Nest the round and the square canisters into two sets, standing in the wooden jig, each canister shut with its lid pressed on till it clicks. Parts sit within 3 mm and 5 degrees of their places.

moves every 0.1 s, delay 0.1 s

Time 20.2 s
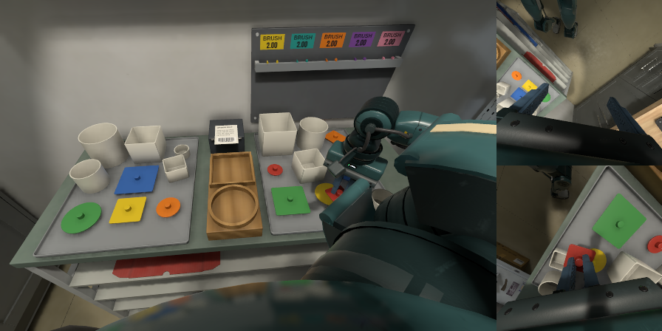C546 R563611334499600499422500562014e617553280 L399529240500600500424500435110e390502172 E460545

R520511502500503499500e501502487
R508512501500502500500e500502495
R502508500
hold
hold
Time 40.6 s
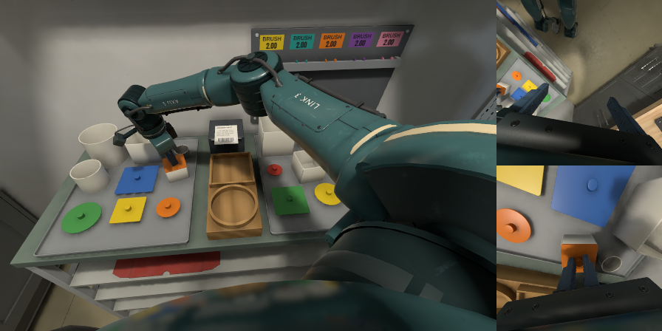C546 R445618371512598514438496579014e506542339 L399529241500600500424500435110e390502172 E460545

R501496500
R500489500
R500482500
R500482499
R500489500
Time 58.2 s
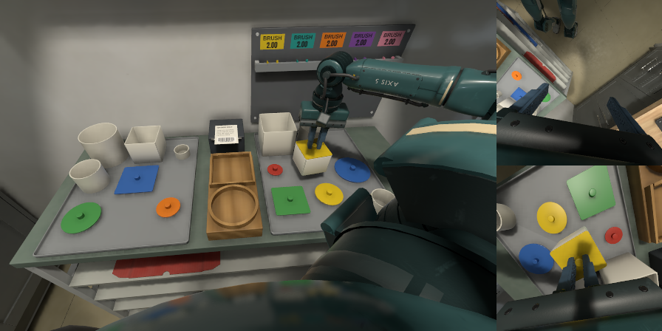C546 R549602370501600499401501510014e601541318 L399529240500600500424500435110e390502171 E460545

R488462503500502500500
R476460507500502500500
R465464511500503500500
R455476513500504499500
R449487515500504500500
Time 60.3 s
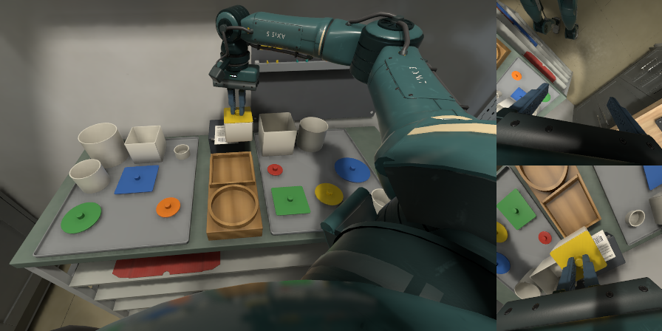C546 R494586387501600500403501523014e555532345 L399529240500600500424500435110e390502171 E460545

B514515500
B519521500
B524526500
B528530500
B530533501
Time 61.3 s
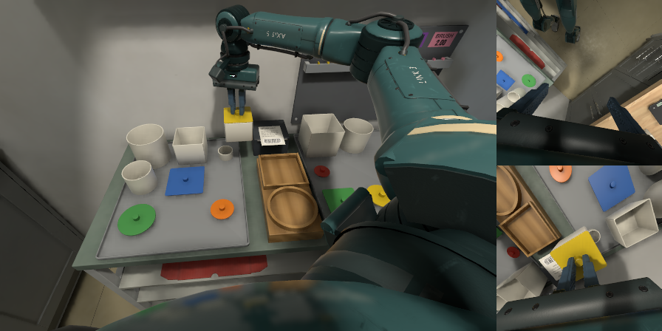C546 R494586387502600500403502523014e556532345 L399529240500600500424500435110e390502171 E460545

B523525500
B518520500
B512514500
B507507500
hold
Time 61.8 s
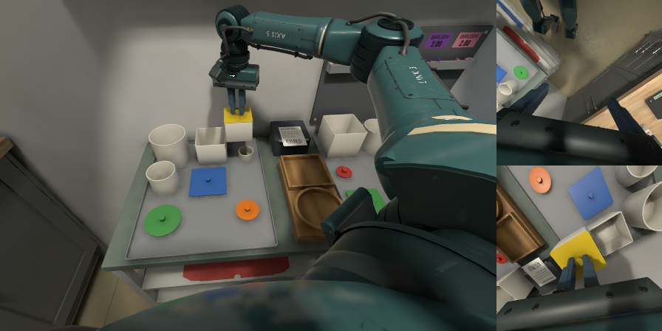C546 R494586387502600500403502523014e556532346 L399529241501600500424501435110e390502172 E460545

hold
hold
hold
hold
hold
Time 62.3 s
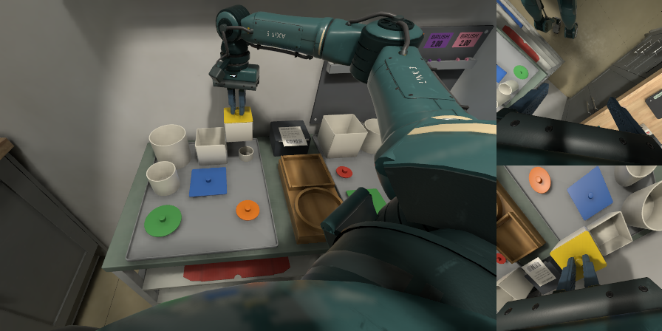C546 R494586387502600500403501523014e556532345 L399529240500600500424500435110e390502171 E460545

hold
R496500501
R489500503
R480500506
R472500508
R468501509
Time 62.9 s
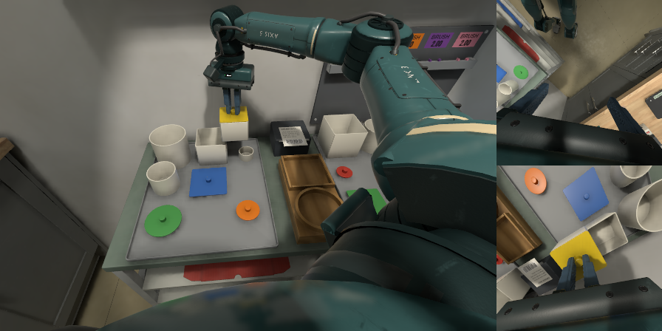C546 R488587389502600500403502523014e547532347 L399529240500600500424500435110e390502171 E460545

R469501509
R477501506
R486500504
R494499502
hold
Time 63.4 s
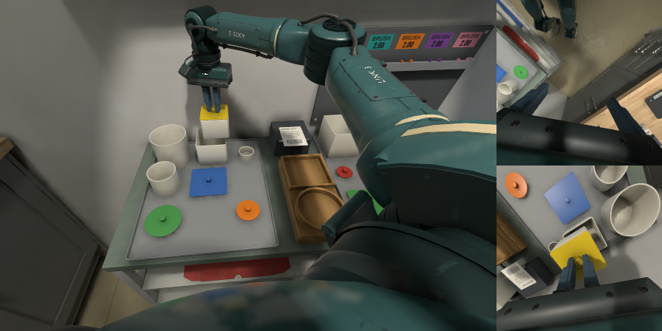C546 R476587392502600500403502523014e534533347 L399529240500600500424500435110e390502171 E460545

hold
hold
hold
R496501499
R492503498
R490506497
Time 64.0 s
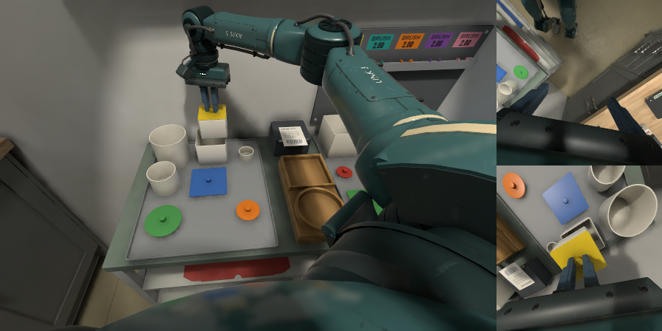C546 R474588392501600500403501523014e533533346 L399529240500600500424500435110e390502171 E460545

R491508497501499500500
R494510498
R498513499500500500500
R500519500
R501525500
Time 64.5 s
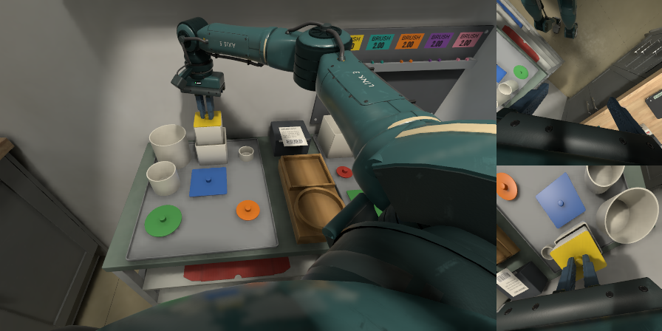C546 R471595391502600500403501523014e531536346 L399529240500600500424500435110e390502171 E460545

R501528500
R500528500
R500527500
R500526500
R500519500
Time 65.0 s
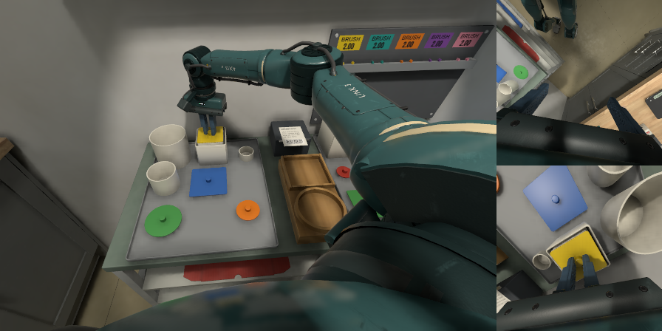C546 R472610391502600500403502523014e530543346 L399529240500600500424500435110e390502171 E460545

R500510500
R500504500
hold
hold
R500500500
R500498500
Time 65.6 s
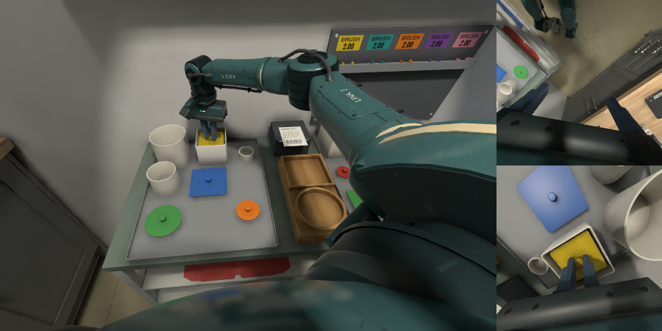C546 R472613391502600500403502523014e529544346 L399529240500600500424500435110e390502171 E460545

R500498499
hold
R500500499
R500502500
R500503500
hold
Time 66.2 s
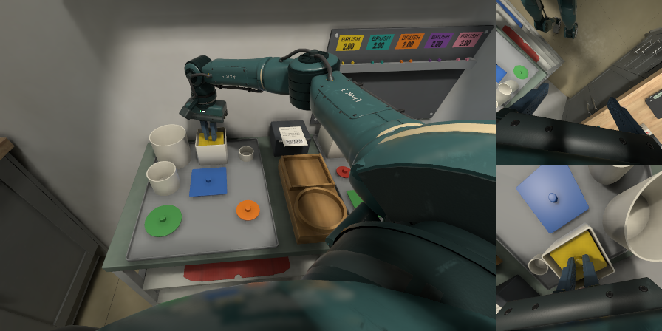C546 R472613391502600501403501523014e530544346 L399529241500600500424500435110e390502172 E460545

hold
R500501500
R500500500500500500513
hold
hold
hold
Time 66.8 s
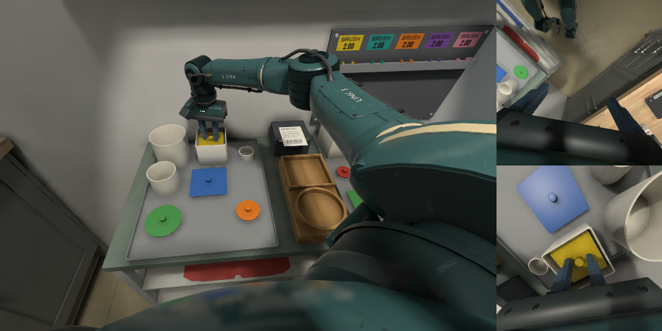C546 R472613391502600501403501523027e530544346 L399529240500600500424500435110e390502172 E460545

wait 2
R500493500
R501486500
R507482497
R516483493
R529489488501500500500
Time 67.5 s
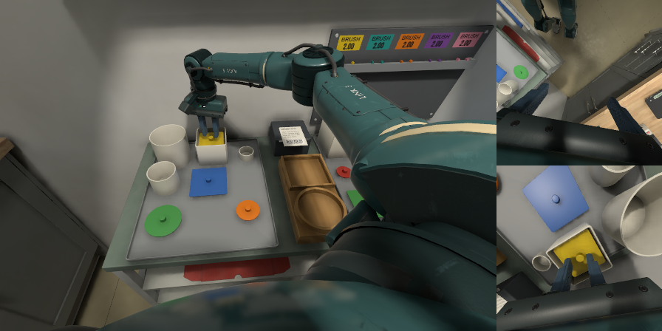C546 R474607390501600501403501523027e535541347 L399529240500600500424500435110e390502172 E460545

R540497482
R547501479501500499500e555494496
R549502478501500499500e554495492
R550502478501500500500e555498487
R550502478501500500500e553500483
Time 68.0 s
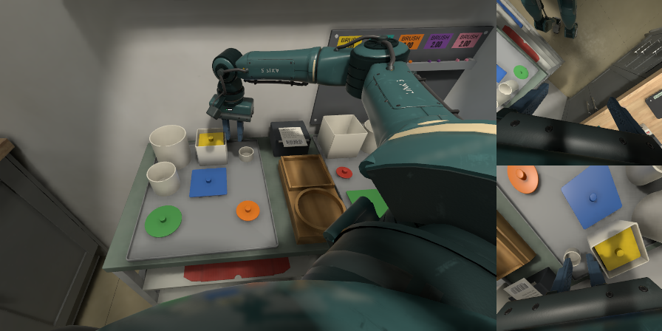C546 R496606380502600504403501522027e564539344 L399530240500600500424500435110e390502171 E460545

R551502478502500499500
R551502478
R550502478501500499500
R549502478502501499500
R550502478502501499500
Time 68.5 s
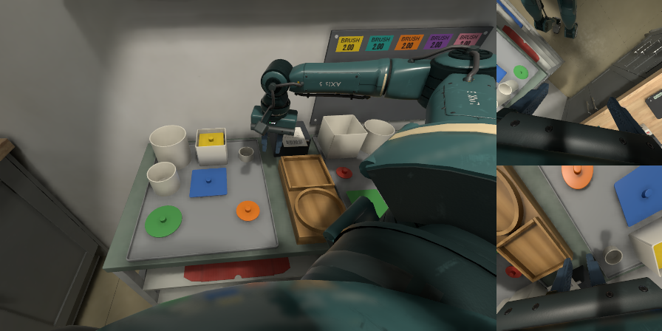C546 R524607368503600508403501523027e591540329 L399530240500600500424500435110e390502171 E460545

R550501478502500499500e540504459
R549501478502500499500e537505454
R549502479502500499500e534504452
R549502479502500499500e530502449
R550502478e526501446
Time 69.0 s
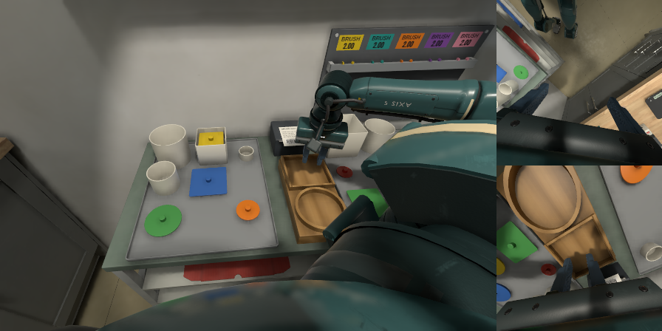C546 R551607356504599512403501523027e611541304 L399529241500600500424500435110e390502172 E460545

R550502478501500499500e521502444
R549502478502500499500e516499443
R548504479e511498445
R546507480501500499500e506498450
R537517484501501499500
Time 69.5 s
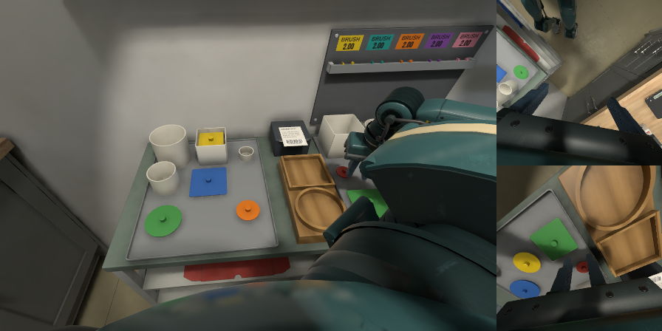C546 R577609344505599515403501523027e619541274 L399529240500600500424500435110e390502172 E460545

R525526489
R513524495501500500500
R505517499e500503498
R501509500e500503501
Re500501501
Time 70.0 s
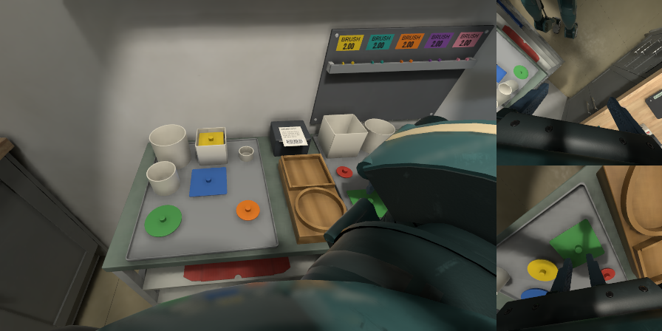C546 R587619340505599516403501523027e619541269 L399529240500600500424500435110e390502172 E460545

hold
hold
R499506500
R499512500
R500515500e500504504
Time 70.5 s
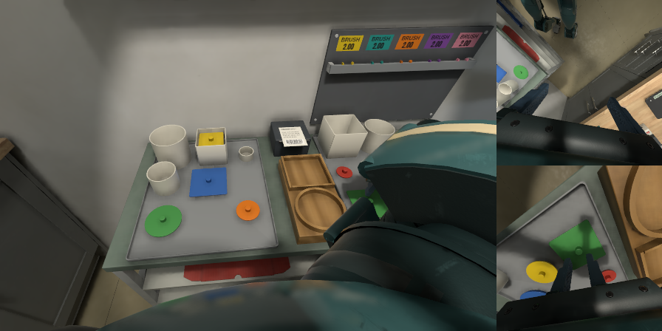C546 R587621340505599516403501523027e619542270 L399529240500600500424500435110e390502172 E460545

R500514499e500505502
R499511499e500504502
R500509500e500502503
R500506500e500501502
R500503500e500501501
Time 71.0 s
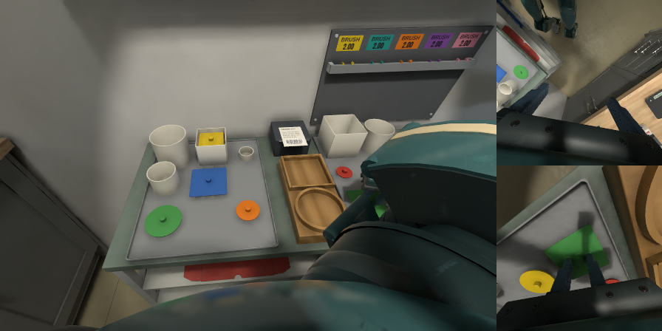C546 R587627339505599516403501523027e619543272 L399529240500600500424500435110e390502171 E460545

hold
hold
hold
R500500500500500500473
hold
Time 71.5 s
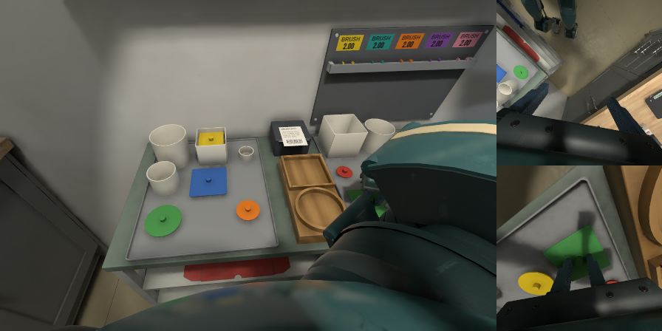C546 R587628340505599516403501523026e619543272 L399529240500600500424500435110e390502172 E460545

hold
hold
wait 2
R500499500
R500494500
R500487500
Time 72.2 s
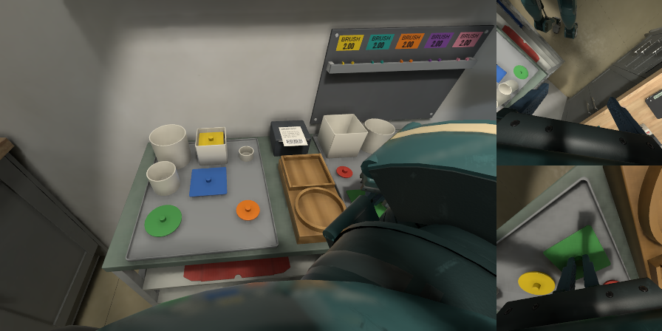C546 R586627340505599516403501523014e619543271 L399529240500600500424500435110e390502172 E460545

R498475500e500496493
R495464502e500494494
R486458507e500494504
R478459511e500497515
R468468516e498500531
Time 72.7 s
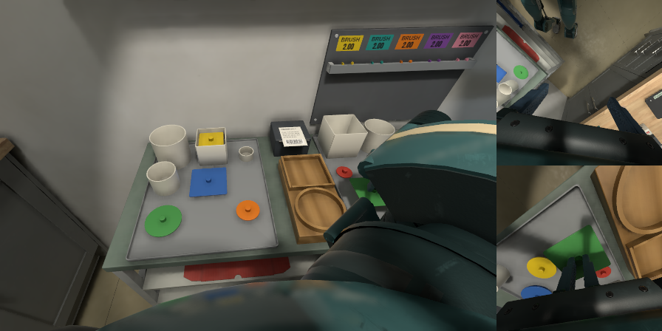C546 R582610342505598517403501523014e619541272 L399529240500600500424500435110e390502172 E460545

R460479520e496503543
R455489523
R454495523
R453498523
R453499523
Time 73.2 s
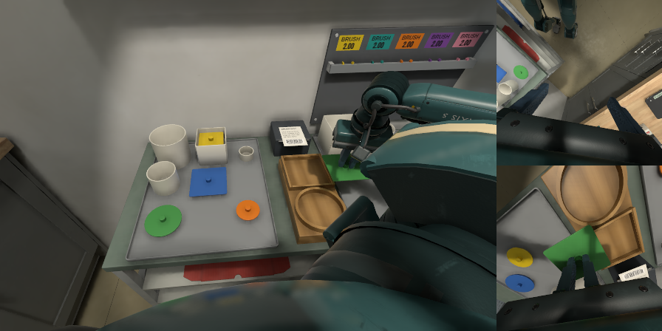C546 R560602353505598516403501524014e613540299 L399529240500600500424500435110e390502171 E460545

R453499523500500500500
R453500523
R454500523
R454499523
R454498522
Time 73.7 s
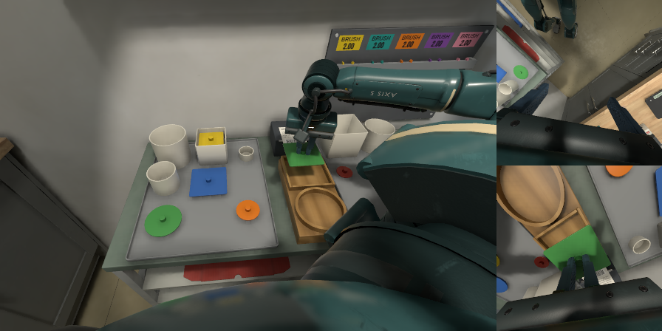C546 R535602366506599516403502524014e595540325 L399529240500600500424500435110e390502171 E460545

R454499522e461497534
R453499523e458496531
R453499524e456497528
R454499523e455499523
R454499523e454499519
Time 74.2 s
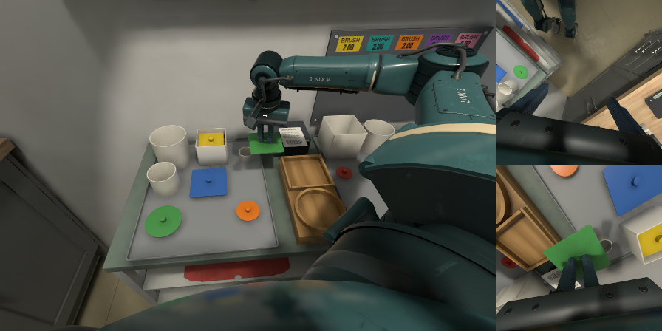C546 R509602378506599516403502524014e572539341 L399530240500600500424500435110e390502171 E460545

R453499523e451500516
R454499522e450500513
R458499521e453500509
R463499519
R473499514
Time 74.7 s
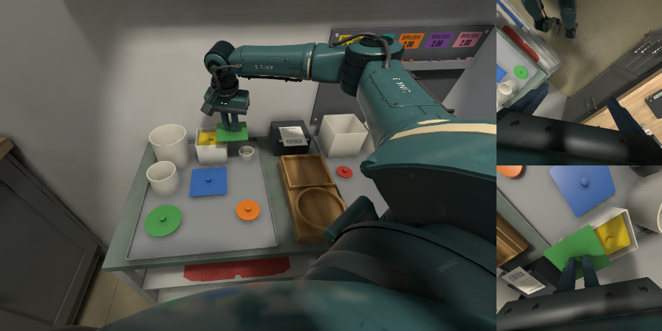C546 R485601390506599516403502524014e546539347 L399529240500600500424500435110e390502172 E460545

R484499508
R494500504
hold
hold
hold
